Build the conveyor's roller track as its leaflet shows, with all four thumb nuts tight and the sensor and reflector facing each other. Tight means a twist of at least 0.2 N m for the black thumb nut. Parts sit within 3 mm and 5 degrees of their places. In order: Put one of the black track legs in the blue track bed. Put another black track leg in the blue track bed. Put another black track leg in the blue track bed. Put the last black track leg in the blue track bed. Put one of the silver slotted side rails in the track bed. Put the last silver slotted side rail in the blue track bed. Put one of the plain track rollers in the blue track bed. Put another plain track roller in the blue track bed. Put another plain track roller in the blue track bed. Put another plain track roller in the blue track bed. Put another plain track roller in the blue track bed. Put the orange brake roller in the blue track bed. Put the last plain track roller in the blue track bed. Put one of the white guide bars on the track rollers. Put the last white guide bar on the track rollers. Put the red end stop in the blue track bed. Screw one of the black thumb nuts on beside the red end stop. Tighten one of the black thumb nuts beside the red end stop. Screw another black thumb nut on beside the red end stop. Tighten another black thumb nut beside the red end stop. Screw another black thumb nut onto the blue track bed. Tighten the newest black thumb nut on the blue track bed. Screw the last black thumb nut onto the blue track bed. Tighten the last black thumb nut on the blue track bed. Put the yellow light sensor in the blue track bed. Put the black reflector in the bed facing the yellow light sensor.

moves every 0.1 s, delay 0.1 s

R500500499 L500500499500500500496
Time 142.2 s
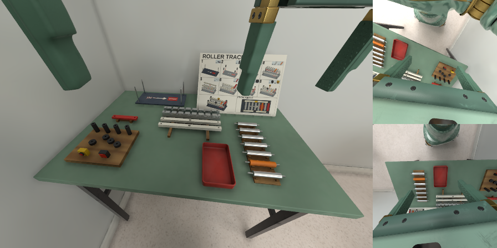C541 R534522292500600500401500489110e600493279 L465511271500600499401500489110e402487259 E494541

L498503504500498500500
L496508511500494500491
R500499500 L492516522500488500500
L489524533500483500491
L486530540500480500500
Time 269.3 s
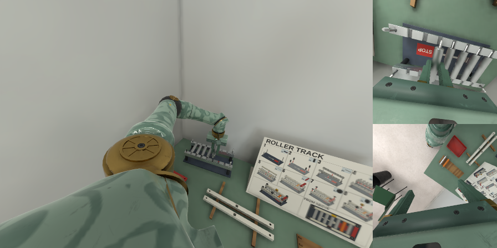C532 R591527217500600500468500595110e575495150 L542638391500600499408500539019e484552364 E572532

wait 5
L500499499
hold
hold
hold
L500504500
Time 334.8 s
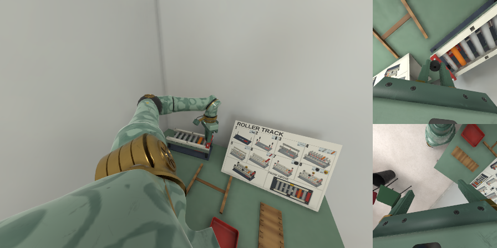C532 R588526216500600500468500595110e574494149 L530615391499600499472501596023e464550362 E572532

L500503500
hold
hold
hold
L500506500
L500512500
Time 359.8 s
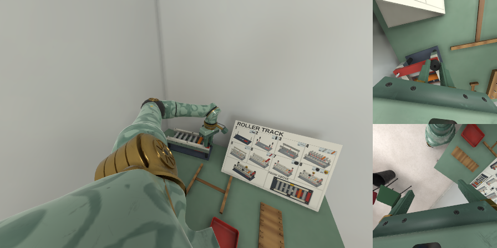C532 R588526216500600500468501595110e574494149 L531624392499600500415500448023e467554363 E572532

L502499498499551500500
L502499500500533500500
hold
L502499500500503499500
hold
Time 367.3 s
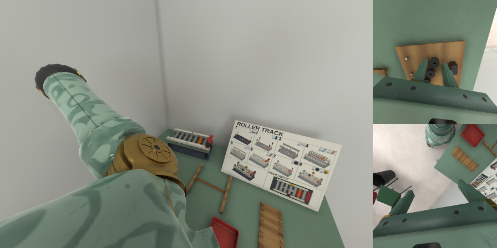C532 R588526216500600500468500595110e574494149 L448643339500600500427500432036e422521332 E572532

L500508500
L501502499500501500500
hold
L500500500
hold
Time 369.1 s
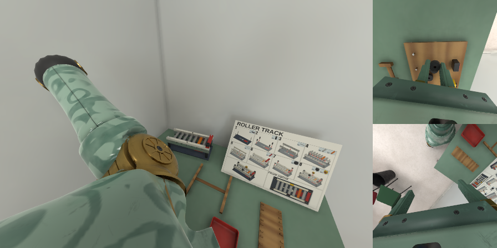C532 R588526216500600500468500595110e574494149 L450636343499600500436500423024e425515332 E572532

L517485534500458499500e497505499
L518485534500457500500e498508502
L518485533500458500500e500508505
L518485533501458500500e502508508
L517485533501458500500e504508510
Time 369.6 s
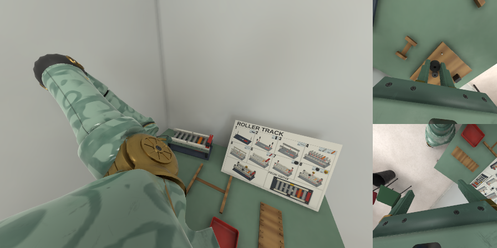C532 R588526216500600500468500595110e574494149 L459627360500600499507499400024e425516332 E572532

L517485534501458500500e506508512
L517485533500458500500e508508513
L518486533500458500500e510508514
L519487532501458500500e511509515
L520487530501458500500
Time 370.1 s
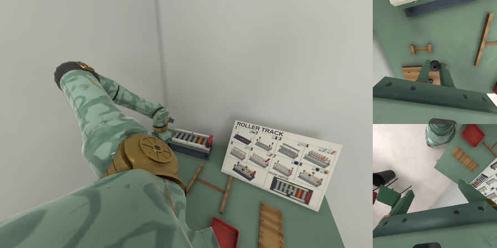C532 R588526216500600500468500595110e574494149 L469619378500600499576499435024e428520338 E572532

L521488528500458500500
L523490525500458500500
L525492524501458500500
L527493522501458500500e517513516
L528494519500458500500e518515516
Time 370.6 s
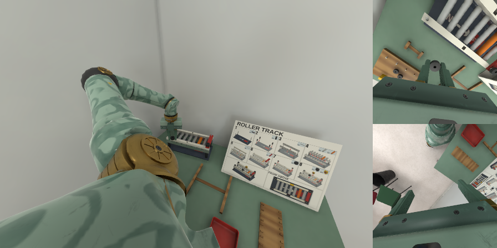C532 R588526216500600500468500595110e574494149 L481613393500600500600500508024e437525347 E572532

L530495517500458500500e519516516
L532496516501458500500
L534497514501458500500
L534499512500458500500
L535500511500458500500
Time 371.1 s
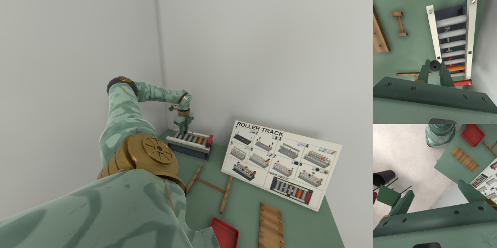C532 R588526216500600500468501595110e574494149 L497611403500600500565500576024e448534356 E572532

L536500511500458500500
L536500510501458500500
L535500510501458500500
L536499511501458500500
L536499511500457500500
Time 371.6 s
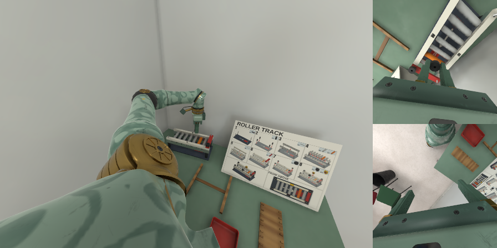C532 R588526216500600500468501595110e574494149 L516611409500600500492500600024e462546362 E572532

L536500511500458500500
L536500511501458500500
L535500510501460500500
L527506508501468500500
L518512506501478500500
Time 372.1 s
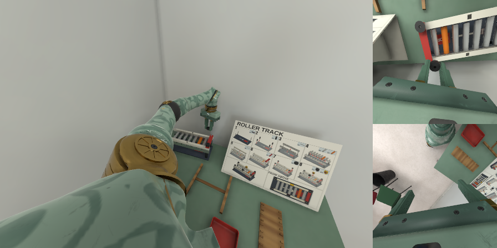C532 R588526216500600500468501595110e574494149 L535611415500600499424500565024e485557363 E572532

L509512504501489500500
L502508501
L499503500
L499500500
hold
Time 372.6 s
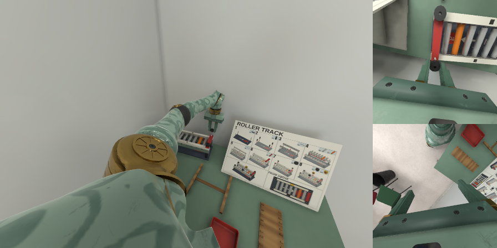C532 R588526216500600500468500595110e574494149 L540616416500600500413500548024e493560362 E572532

hold
L500506500
L500512500
L500515500
L499514500501500499500
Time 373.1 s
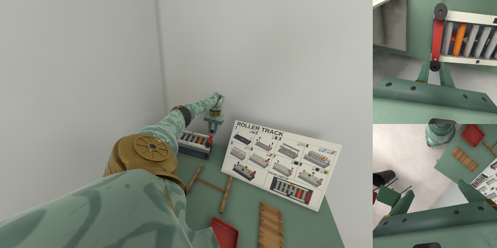C532 R588526216500600500468500595110e574494149 L540619417500600500413500549024e494561362 E572532

L499511500
L499509500
hold
hold
hold
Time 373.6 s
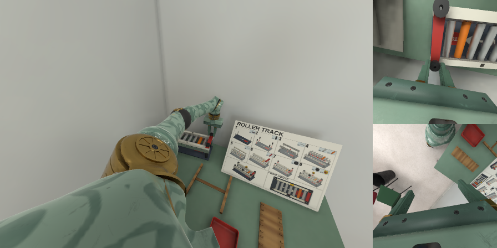C532 R588526216500600500468500595110e574494149 L540624417500600501413500549023e494564361 E572532

L500500499500521500500
L500500499500543501500
L500500499500552501500
L500500499500553500500
L500500500500553500500
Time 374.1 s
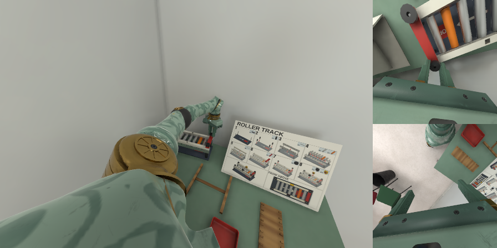C532 R588526216500600500468500595110e574494149 L540624417500600500455500589023e494563361 E572532

L500500500501553500500
L500500500501553500500
L500500500501553500500
L501500500501553500500
L501500500501553500500
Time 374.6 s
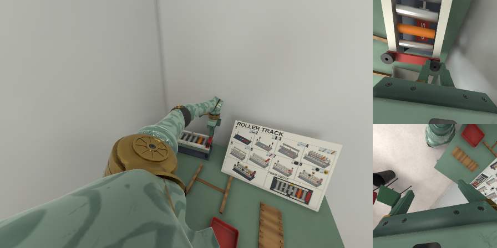C532 R588526216500600500468500595110e574494149 L540624417500600500550500587023e494561362 E572532

L501500500501553500500
L501500500501549500500
L501500500501531500500
L501500500500512500500
hold
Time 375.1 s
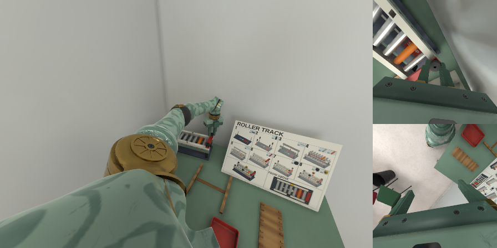C532 R588526216500600500468500595110e574494149 L540624417500600500596500528023e494560362 E572532

hold
L501500500500499500510
hold
hold
hold
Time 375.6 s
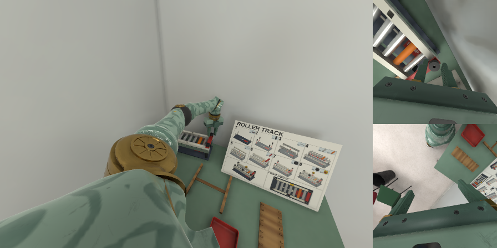C532 R588526216500600500468500595110e574494149 L540624417500600500596500528033e494560362 E572532

L499499500500496500500
L499499500500478500500
L500499500500459500500
L500500500500449500500
L499500499500447500500
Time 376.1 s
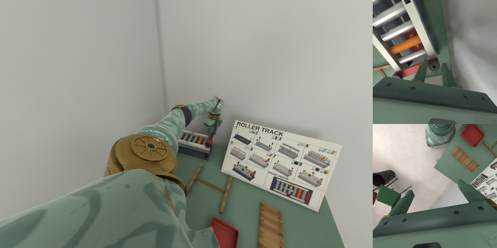C532 R588526216500600500468500595110e574494149 L540624417500600500577500564033e494560362 E572532

L499499499500447500500
L499499500500448500500
L500500500500447500500
L500500500500447500500
L499499500500447499500
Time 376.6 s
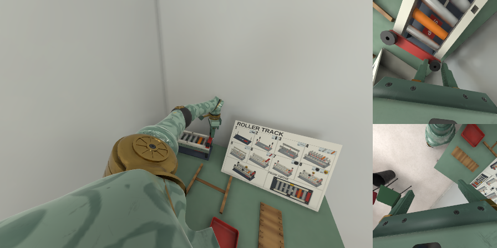C532 R588526216500600500468500595110e574494149 L540624417500600501490499599033e494562361 E572532

L499499499500447499500
L499500499500447500500
L500500500500451500500
L500500500500469500500
hold
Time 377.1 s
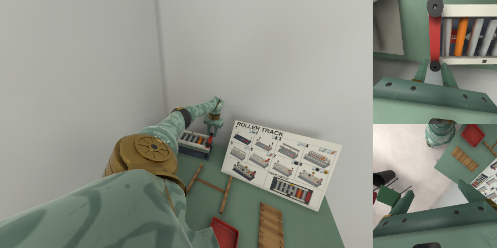C532 R588526216500600500468500595110e574494149 L540624417500600501414500552033e494563361 E572532

hold
hold
L500499500500500500467
hold
hold
hold
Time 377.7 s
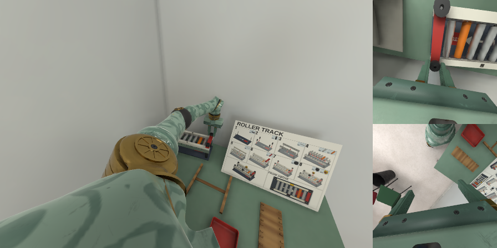C532 R588526216500600500468500595110e574494149 L540624417500600501412499548024e494563361 E572532

L500499499500512500500
L500499499500533500500
L500499499500548500500
L500499499500552500500
L500499499500553500500
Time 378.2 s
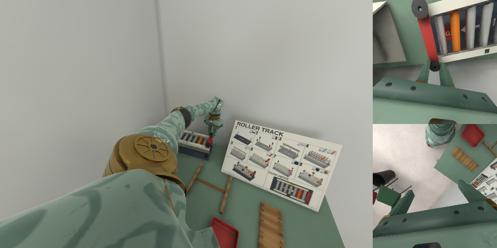C532 R588526216500600500468501595110e574494149 L540624417500600501439499579023e494562361 E572532

L500499499500553500500
L500499500500553500500
L500499500500553500500
L500499500500553501500
L500499500501553501500
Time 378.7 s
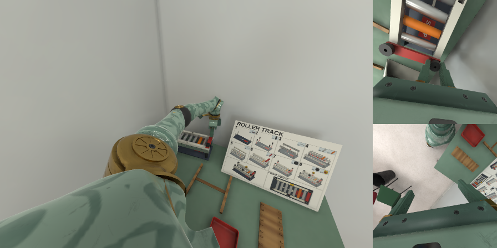C532 R588526216500600500468500595110e574494149 L540624417500600500532500595023e494561362 E572532

L500499500501553500500
L500499500500553500500
L500499500500541500500
L501499500501520500500
hold
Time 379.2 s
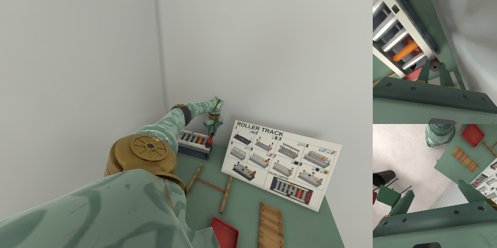C532 R588526216500600500468500595110e574494149 L540625417500600500595500532023e494560362 E572532

hold
L501499501500500500500
hold
hold
hold
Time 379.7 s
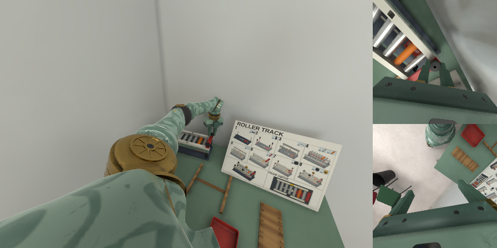C532 R588526216500600500468500595110e574494149 L540625417500600500596500527023e494560362 E572532

L501499501501500500510
hold
L500499500500499500500
hold
L499499500500488500500
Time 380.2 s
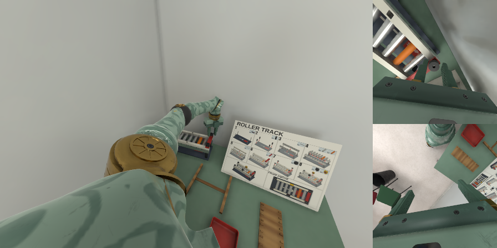C532 R588526216500600500468500595110e574494149 L540624417500600500596500527033e494560362 E572532

L500499500500467500500
L500500500500452500500
L500500499500448500500
L499500499500448500500
L499499500500447500500
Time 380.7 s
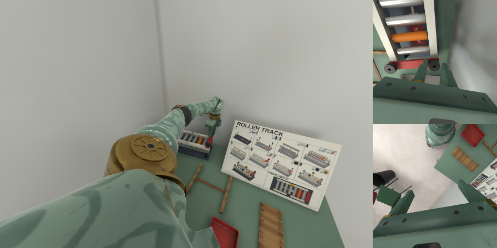C532 R588526216500600500468500595110e574494149 L540624417500600500556500583033e494560362 E572532

L500499500500447499500
L500500500500447499500
L499500500500447500500
L499500499499447500500
L499499499500447500500
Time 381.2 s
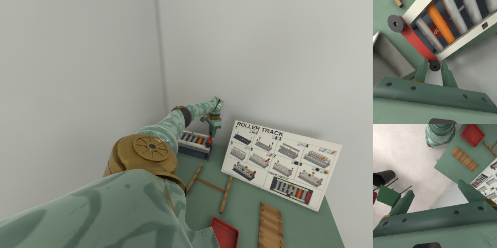C532 R588526216500600500468500595110e574494149 L540624417500600501461499592033e494561362 E572532

L500499500500447500500
L499500500500459500500
L500500500500480499500
hold
L500499500500500500500
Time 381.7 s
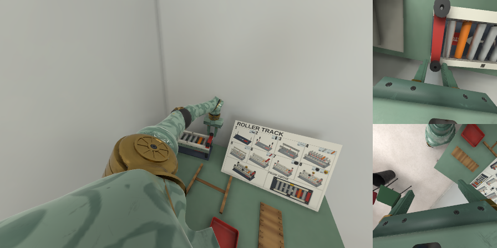C532 R588526216500600500468500595110e574494149 L540624417500600501412500548033e494563361 E572532

hold
hold
L499499499500500500467
hold
hold
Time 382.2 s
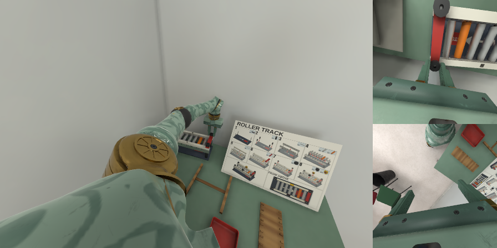C532 R588526216500600500468501595110e574494149 L540624417500600501412500548023e494562361 E572532

hold
L500499499500512500500
L500499499500533500500
L500499499500548500500
L500499499500552500500
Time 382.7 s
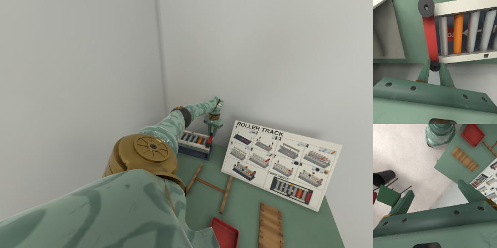C532 R588526216500600500468501595110e574494149 L540624417500600501432500573023e494562361 E572532

L500499499500553500500
L500499499500553500500
L500499500500553500500
L500499500500553500500
L500499500501553500500
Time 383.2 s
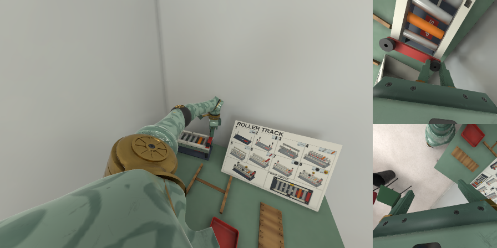C532 R588526216500600500468500595110e574494149 L540625417500600500523500597023e494561362 E572532

L500499500501553500500
L500499500501553500500
L500499500501553500500
L501499500501541500500
L501499500501520500500
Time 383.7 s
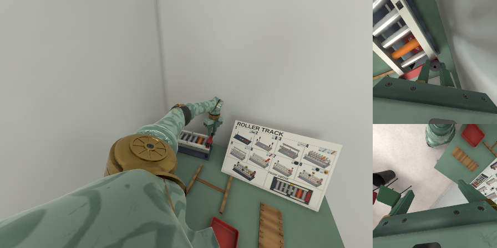C532 R588526216500600500468500595110e574494149 L540625416500600500593500537023e494560362 E572532

hold
hold
L501499501501500500510
hold
hold
